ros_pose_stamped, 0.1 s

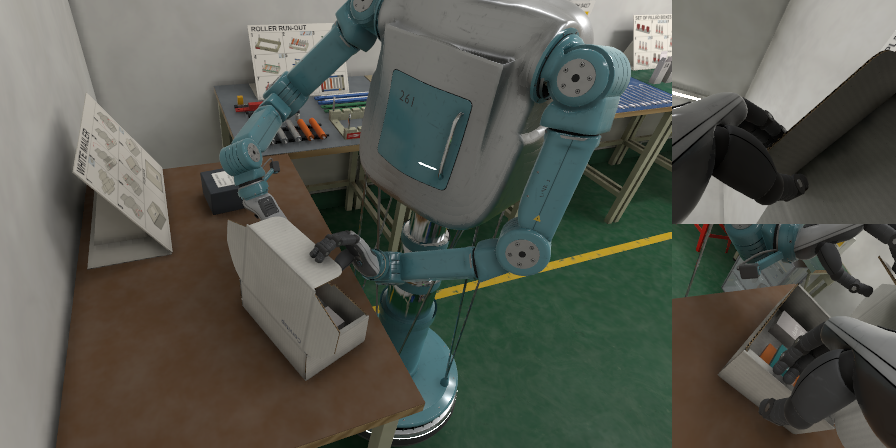R 388 -123 98, 1 1 -100, 0 100 1, 30, tips 15 24 124, 21 70 126, 4 69 125. L 415 58 210, 100 -1 2, 2 0 -100, 32, tips 15 -25 124, 21 -72 125, 5 -72 125. Base. Camera 789 501 766, -53 -58 -62, -77 64 7
right_pose: {position: {x: 0.3879, y: -0.1225, z: 0.0978}, orientation: {x: 0.000, y: 1.000, z: 0.004, w: 0.004}}
right_gripper: {position: 0.0299}
right_thumb: {thumb_x: 0.0150, thumb_y: 0.0243, thumb_z: 0.1244}
right_index: {index_x: 0.0213, index_y: 0.0697, index_z: 0.1257}
right_middle: {middle_x: 0.0043, middle_y: 0.0687, middle_z: 0.1252}
left_pose: {position: {x: 0.4151, y: 0.0575, z: 0.2101}, orientation: {x: -0.495, y: 0.497, z: -0.506, w: 0.502}}
left_gripper: {position: 0.0318}
left_thumb: {thumb_x: 0.0148, thumb_y: -0.0253, thumb_z: 0.1243}
left_index: {index_x: 0.0212, index_y: -0.0721, index_z: 0.1253}
left_middle: {middle_x: 0.0048, middle_y: -0.0719, middle_z: 0.1249}
base: {forward: 0.0000, left: 0.0000, turn_left: 0.000}

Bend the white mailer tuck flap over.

right_pose: {position: {x: 0.3874, y: -0.1240, z: 0.0940}, orientation: {x: 0.000, y: 1.000, z: 0.000, w: 0.001}}
right_gripper: {position: 0.0315}
right_thumb: {thumb_x: 0.0150, thumb_y: 0.0241, thumb_z: 0.1245}
right_index: {index_x: 0.0212, index_y: 0.0669, index_z: 0.1252}
right_middle: {middle_x: 0.0043, middle_y: 0.0739, middle_z: 0.1279}
left_pose: {position: {x: 0.4044, y: 0.0586, z: 0.2315}, orientation: {x: -0.525, y: 0.526, z: -0.476, w: 0.471}}
left_gripper: {position: 0.0294}
left_thumb: {thumb_x: 0.0150, thumb_y: -0.0254, thumb_z: 0.1248}
left_index: {index_x: 0.0212, index_y: -0.0700, index_z: 0.1253}
left_middle: {middle_x: 0.0043, middle_y: -0.0680, middle_z: 0.1247}
base: {forward: -0.0001, left: 0.0000, turn_left: 0.000}
